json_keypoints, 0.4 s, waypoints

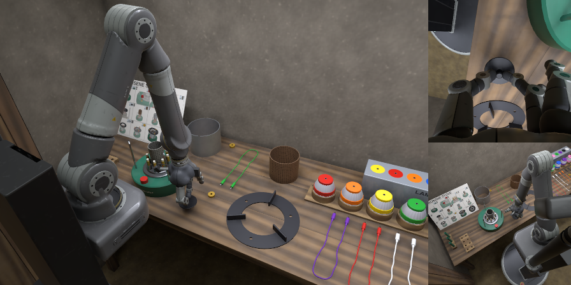R 377 -19 870, 1 0 -100, 93 37 1, 11, tips 0 -19 175, 30 100 175, 0 16 177, -30 100 175. Base. Camera -260 -678 1764, 64 50 -58, 57 -82 -8
{"arm": {"points": [376.3, -19.4, 989.7, 362.5, -25.1, 869.7, 391.4, -13.6, 869.8], "thumb": [0.0, -18.8, 175.0], "index": [30.3, 99.7, 174.6], "middle": [0.0, 15.5, 177.3], "ring": [-30.3, 99.7, 174.6]}, "base": [0.0, 0.0, 0.000]}

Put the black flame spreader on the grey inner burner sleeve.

{"arm": {"points": [381.0, -3.8, 1084.2, 374.0, -7.3, 964.1, 392.0, 1.3, 964.4], "thumb": [0.0, -12.2, 172.9], "index": [30.3, 97.7, 175.5], "middle": [0.0, 5.0, 173.3], "ring": [-30.3, 97.7, 175.6]}}
